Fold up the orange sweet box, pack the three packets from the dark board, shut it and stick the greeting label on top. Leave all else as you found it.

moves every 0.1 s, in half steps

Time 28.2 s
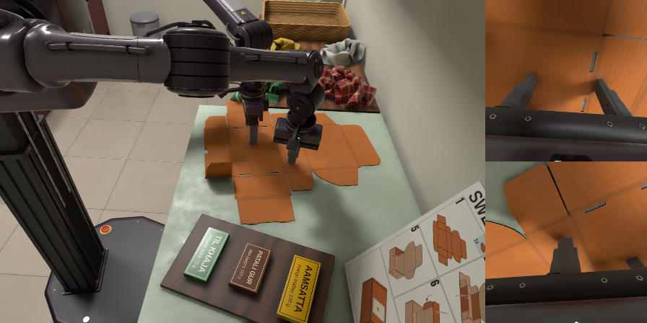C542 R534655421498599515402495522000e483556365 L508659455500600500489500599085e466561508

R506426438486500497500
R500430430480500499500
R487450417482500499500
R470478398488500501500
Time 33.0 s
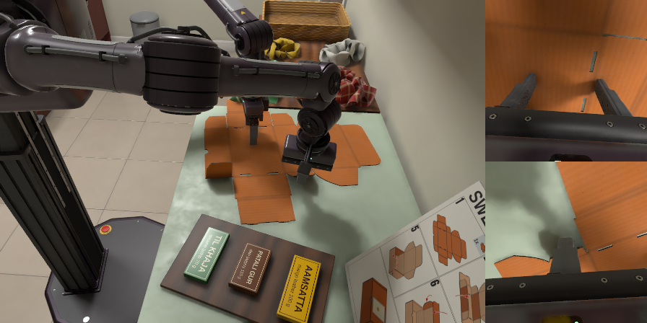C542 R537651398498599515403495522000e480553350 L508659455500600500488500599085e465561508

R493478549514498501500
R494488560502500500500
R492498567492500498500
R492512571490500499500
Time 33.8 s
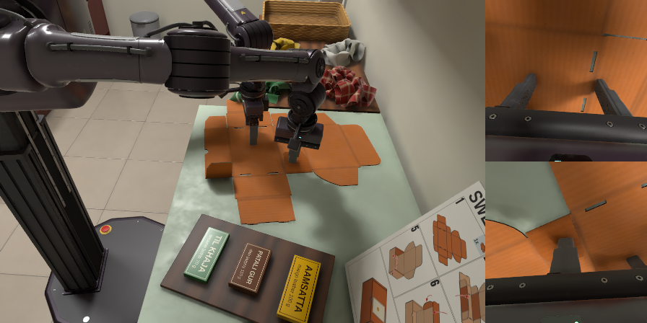C542 R535656422498599515402495521000e483558367 L508659455500600500488500599085e466561508

R502454462494500498500e499464478
R504428440486500499500e497444478
R502428430480500499500
R487452413482500499500
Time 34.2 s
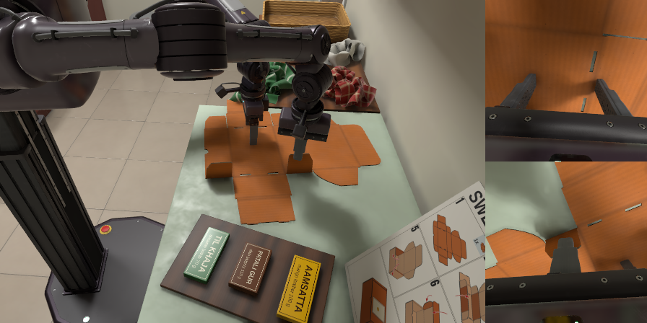C542 R535641408500600504402499522000e482548361 L508659455500600500488500599085e466561508

R470480398486500499500
R457498388
R453508389e464488402
R452520391
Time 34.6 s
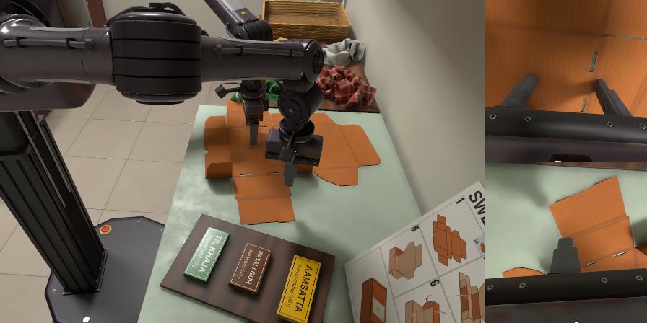C542 R527641386501600500402501522000e476543341 L508659455500600500488500599085e465561508

R450534401
R454562427
R459584454
R477558479
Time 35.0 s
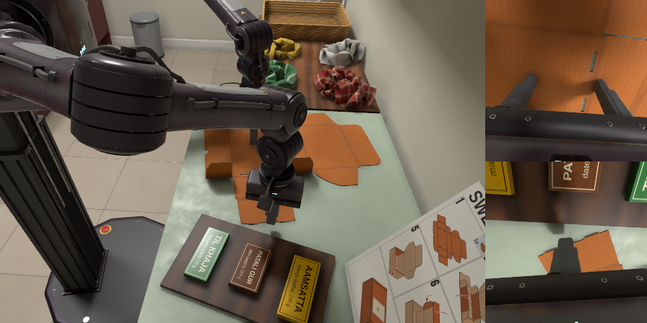C542 R516655369500600500402500522000e469548326 L508659455500600500488500599085e465561508

R492520494
hold
hold
R502510500
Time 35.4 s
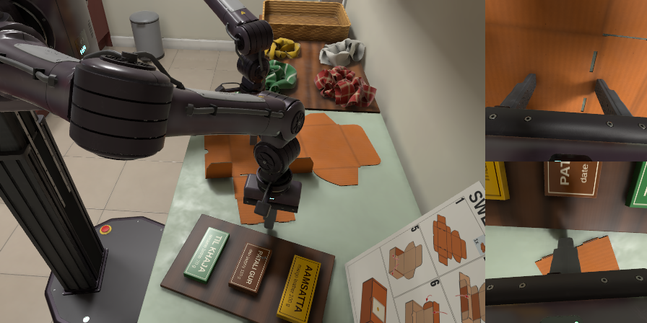C542 R516656368500600500402500522000e468550326 L508659455500600500488500599085e466561508

R504518500
R500516506
R499506514
R499502516
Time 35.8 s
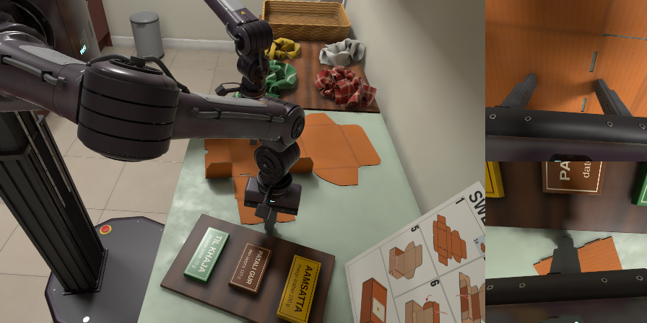C542 R517659370500600500402500522000e469551327 L508659455500600500488500599085e465561508

R499502514
R499500510500500502500
R499498510e507494510
R499488512
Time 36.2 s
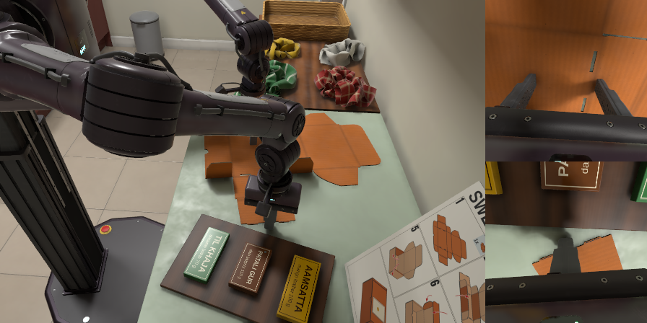C542 R517659370499600499403500522000e470551329 L508659455500600500488500599085e465561508

R499476512504500500500
R497466516510500499500
R497462522518498501500
R498462528524498503500
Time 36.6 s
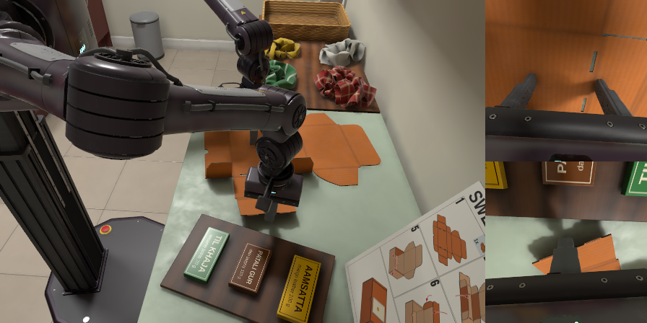C542 R516652372499600507402498522000e468549325 L508659455500600500488500599085e465561508

R496462534526500502500
R496466534520500503500
R496470538514500501500
R495478548498500500500
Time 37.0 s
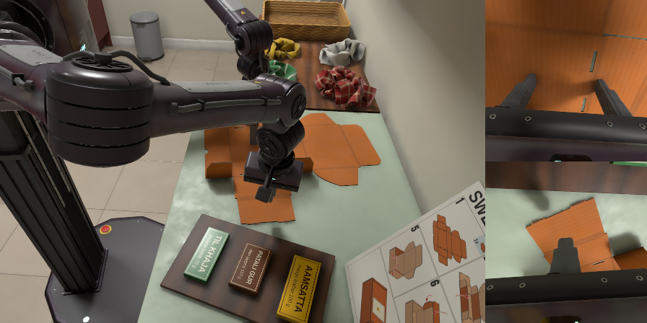C542 R515645380498598520403494521000e465548322 L508659455500600500488500599085e465561508

R495486558484500499500e539480558
R496496564474500498500e551478581
R493506556470500498500e549488587
R496520530480500497500e531506556
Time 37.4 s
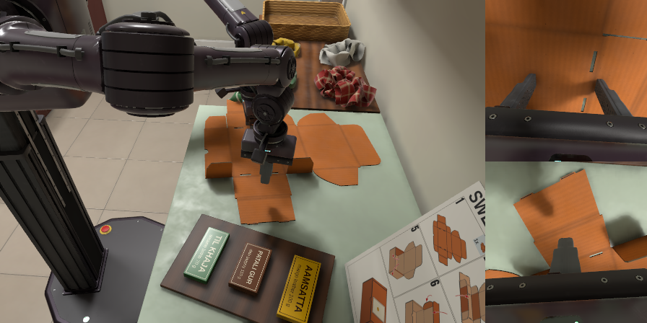C542 R514645393500600501402499521000e474544337 L508659455500600500488500599085e466561508

R500534500e513518521
R501542478
R502544468500500500500
R502544472
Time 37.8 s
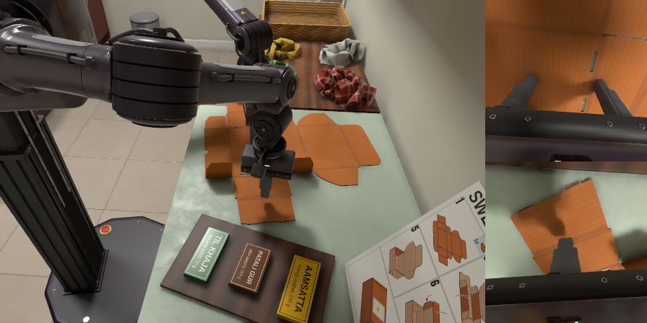C542 R515655388500600500402500522000e475548338 L508659455500600500488500599085e466561508

R501540482
R502524492
hold
R500500500
hold
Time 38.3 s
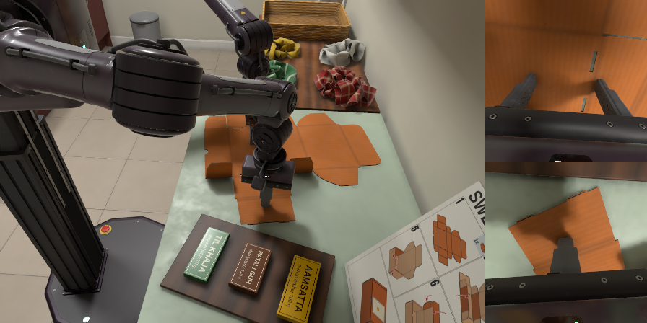C542 R515659386500600500402500522000e475551337 L508659455500600500488500599085e466561508

R500498498
R499488488
R502480472
R503486448
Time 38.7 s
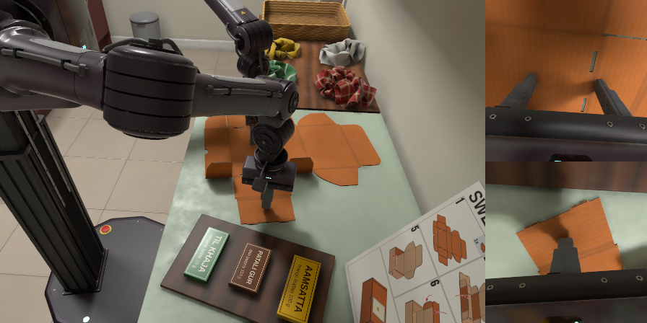C542 R515656381500600500402500522000e474550334 L508659455500600500488500599085e466561508

R506498430e478494463
R506506434e482498473
R503508452e487500481
R503512476
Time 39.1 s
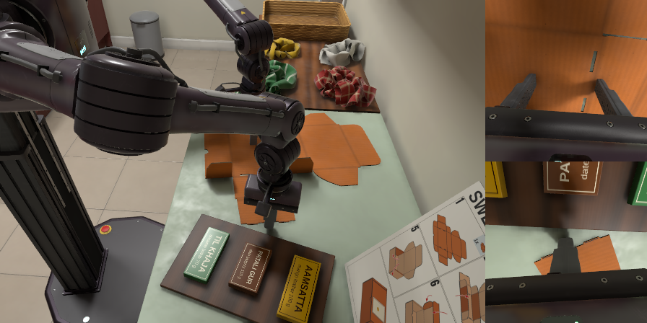C542 R516658369500600500402500522000e469549327 L508659455500600500488500599085e465561508

R500516494
R498510508
R499502514
R499500516
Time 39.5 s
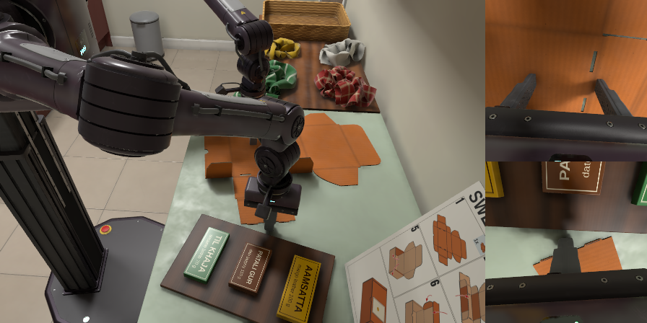C542 R516659369500600500402500522000e470550328 L508659455500600500489500599085e465561508

R497502516
hold
hold
R499498510
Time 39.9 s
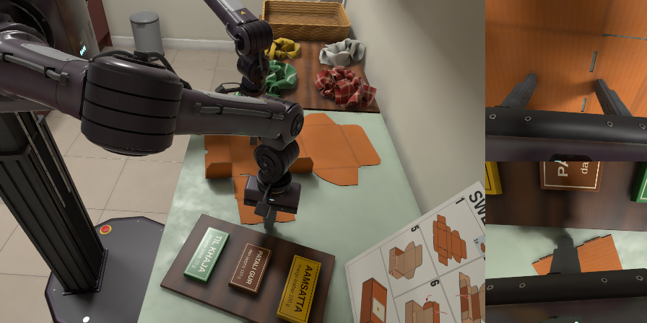C542 R516659370500600499402500522000e470550329 L508659455500600500489500599085e465561508

R499494512
R497486512
R497480514504500500500
R497476516510500501500
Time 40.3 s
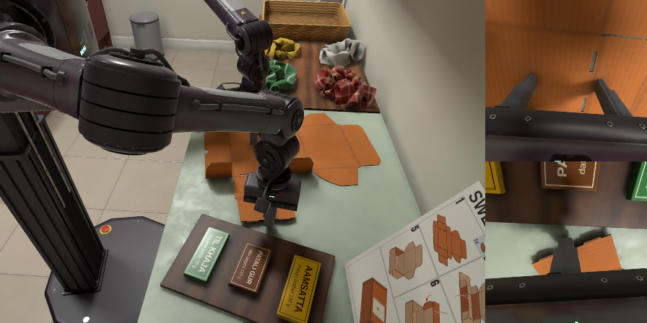C542 R516657371500600500403500523000e470549328 L508659455500600500489500599085e465561508

R499472518512498501500
R499480516510498501500
hold
hold
hold
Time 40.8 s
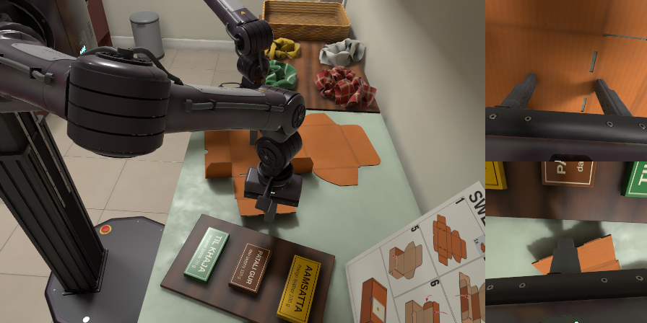C542 R516654371499600504402498522000e468548326 L508659455500600500489500599085e465561508

R497482522516500501500
R496466532526500502500
R500504494494500500500 L500500502
hold
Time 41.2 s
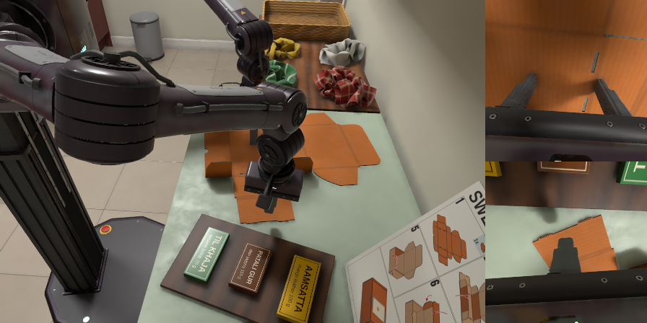C542 R516652373498600509402496522000e467548324 L508659455500600500489500599085e465561508

hold
hold
hold
R495514488494502496500 L496504500
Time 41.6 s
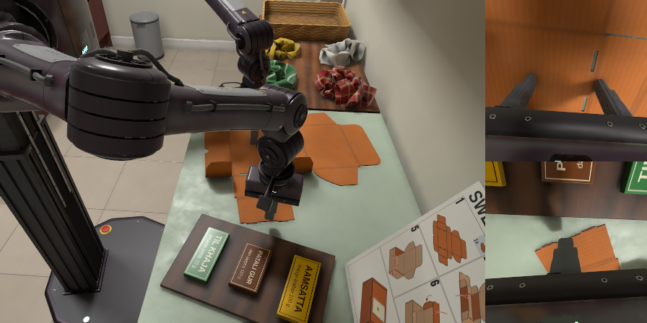C542 R516653372498600506402497522000e467549325 L508659455500600500489500599085e465561508

R495530478488502495500 L498506500500500500500
R495532486 L498510500
R498524498 L498514500
R498514506 L498518500
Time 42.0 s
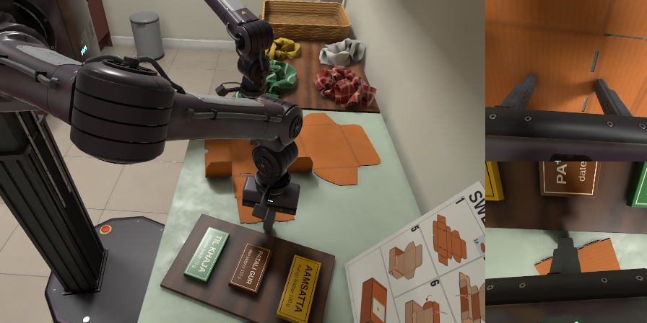C542 R516659369501600501403501523000e468551326 L508659455500600500489500599085e465561508

R499506510 L498520500
R501500512
R501500512
R501502510
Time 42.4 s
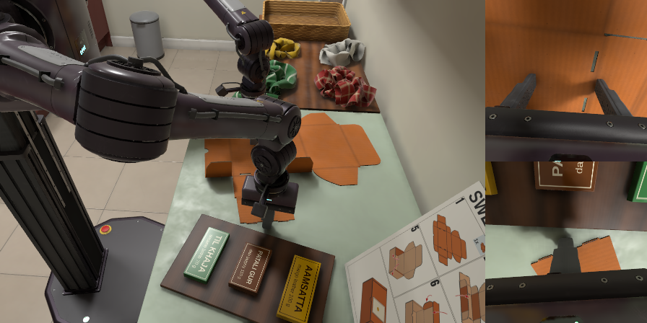C542 R515659371501600500403501523000e469552327 L508659455500600500489500599085e465561508

R499502514500500500500
hold
hold
R499494514
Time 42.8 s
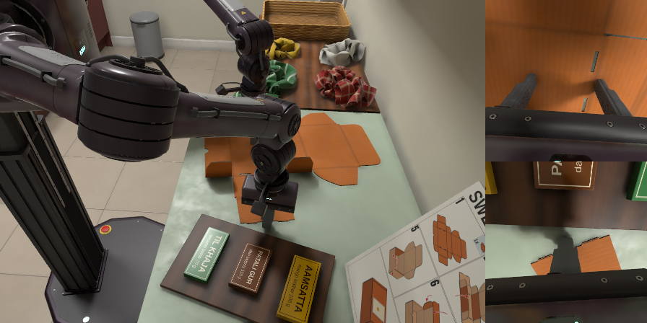C542 R515659371501600499403501523000e470552328 L508659455500600500489500599085e465561508

R499484514
R499476518506498502500
R499470520512498501500e491484490
R498466526520500501500
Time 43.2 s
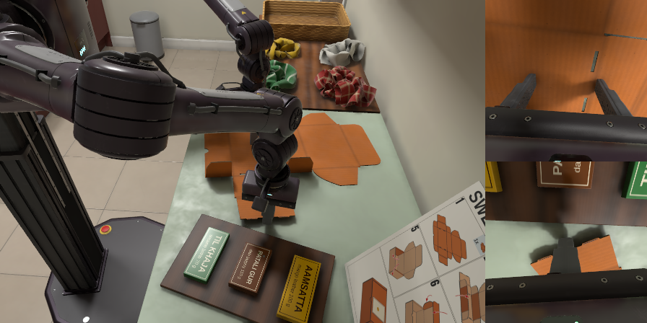C542 R515655371500600502403500523000e468549326 L508659455500600500489500599085e465561508

R498466530524500501500
R498466536526498502500
R496466542524498503500
R496472540512500501500
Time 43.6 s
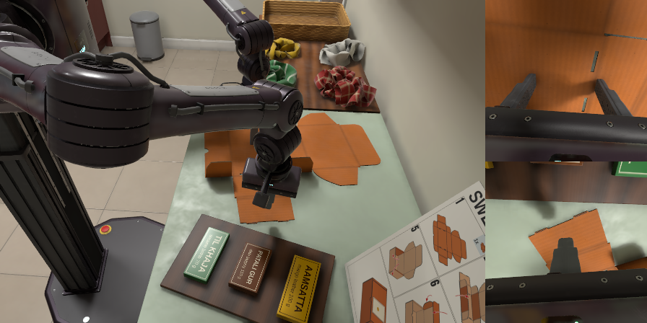C542 R515648378499598518403495522000e464548321 L508659455500600500489500599085e465561508

R497474544502500500500
R495482552486500499500
R495492558476500497500
R495506552474500498500
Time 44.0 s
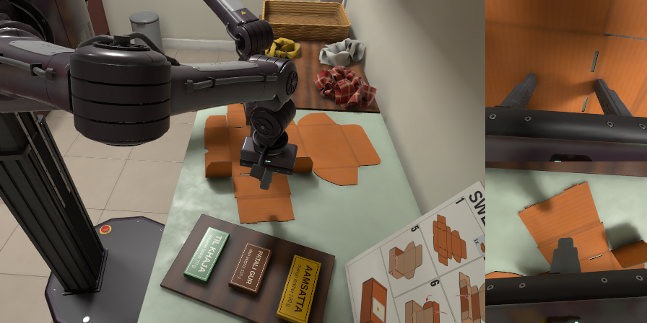C542 R514644389500599510402498522000e470546330 L508659455500600500489500599085e465561508

R496520534480502499500
R498532508488500501500e520508535
R501538484496500500500e507510510
R502542472
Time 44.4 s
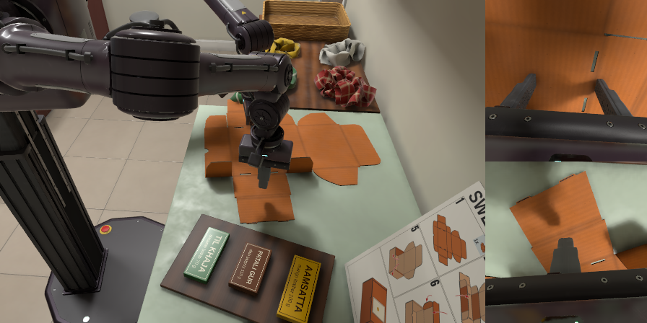C542 R514650391500600500403500523000e475547338 L508659455500600500489500599085e466561508

R502542472
R503536478
R501530490
R500518504
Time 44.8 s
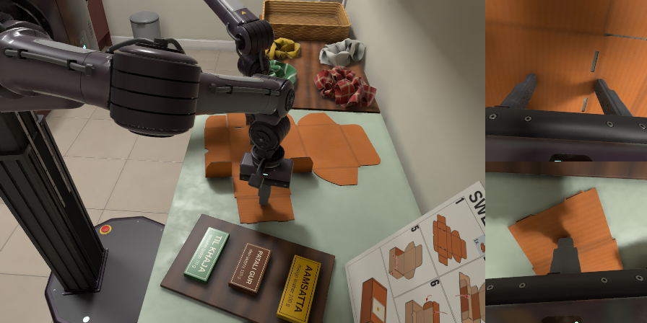C542 R514659387500600500403500523000e475551336 L508659455500600500489500599085e466561508

R499506514
R499504516
hold
hold
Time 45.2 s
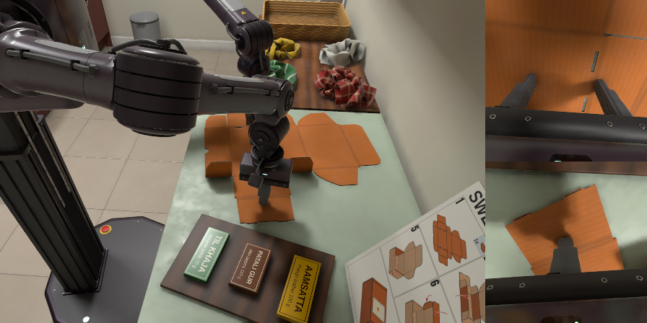C542 R514659388500600500403500523000e475552338 L508659455500600500489500599085e466561508

hold
R496508502
R496510498 L498516500
L498492500
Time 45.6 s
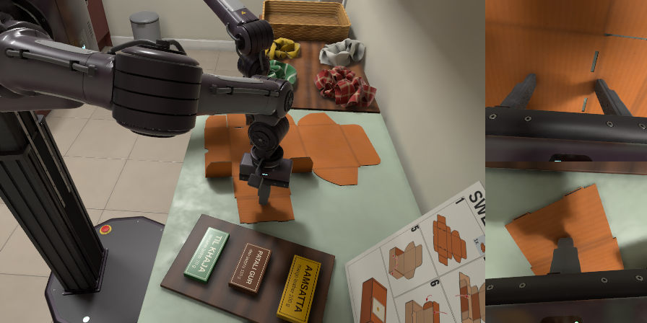C542 R514659388501600500403501523000e475552337 L508659455500600500489500599085e466561508

L496464502500500500525
L498440508500506500500
L497436518500518500500e493446518
L496450540500538500500e486440529
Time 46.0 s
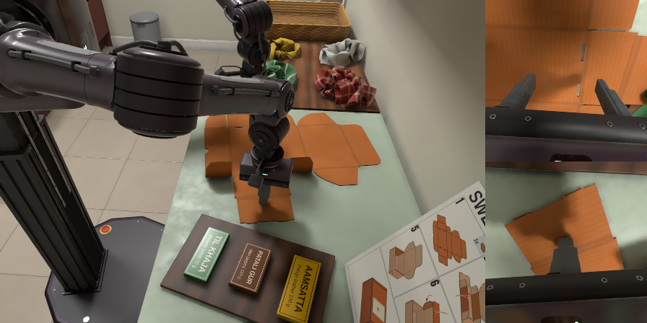C542 R514659388500600500403500523000e475552337 L508647458501600500499500600093e464554511

L496468562500556500500e478456539
L494482572500564500500e475470544
L494486574500566500500e472472542
L494486572500566500500
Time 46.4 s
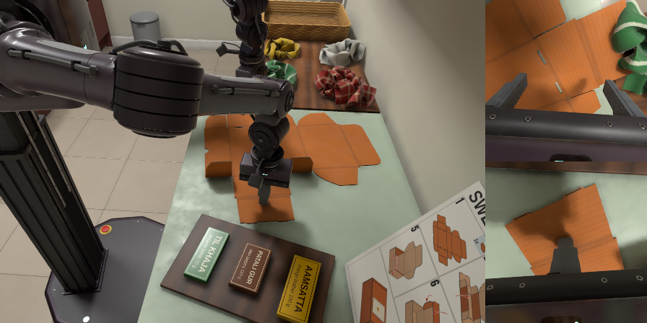C542 R514659388500600500403500523000e475552337 L507643474501600500546500589110e458545521

L494486572500566500500
L496486572500566500500
L496486572502566500500
L494486572502566500500
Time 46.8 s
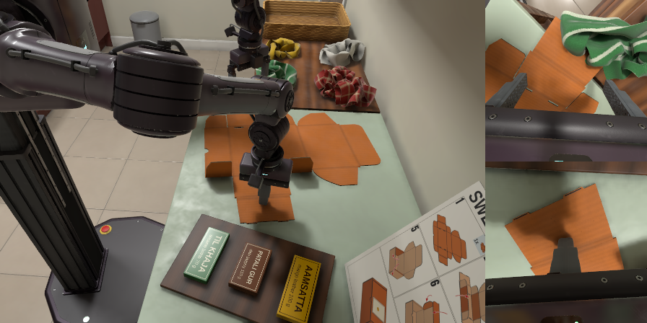C542 R514659388500600500403500523000e475552337 L506640490500600500584500555110e451541529

L494486572500566500500
L494486570500566500500
L496486566502562500500
L496492540502538500500
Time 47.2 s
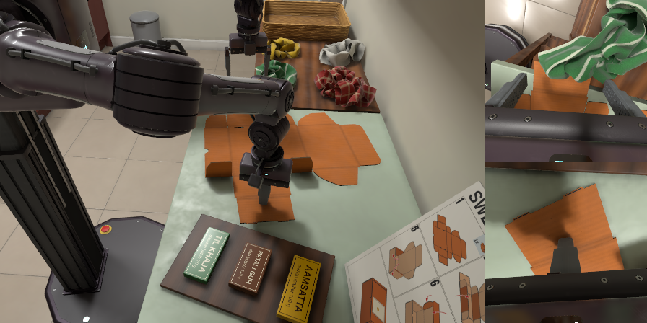C542 R514659388501600500403501523000e475552337 L505637505500600499599500511110e444538536

hold
L500500498500502500500
hold
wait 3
L500498498
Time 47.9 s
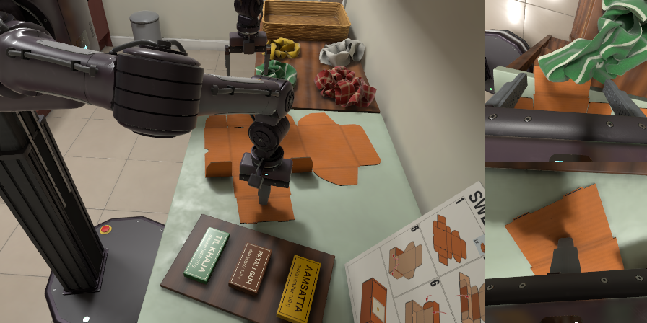C542 R514659388501600500403500523000e475552337 L505637506500600499600500509110e443537536

L502498496
hold
hold
hold
R496512498 L511518513502510500500e512518495
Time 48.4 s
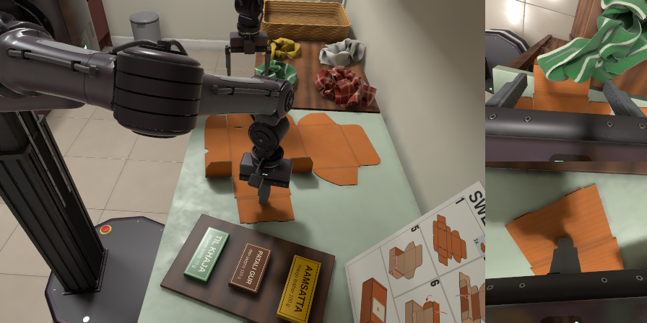C542 R514659388501600500403500523000e475552337 L505637505500600499600500509110e444537536

R496514498 L524538529502520500500e522540493
R496516498 L524548529500522500500e521538491
L517548519500516500500e517534491
L509548510502508500500e516540493
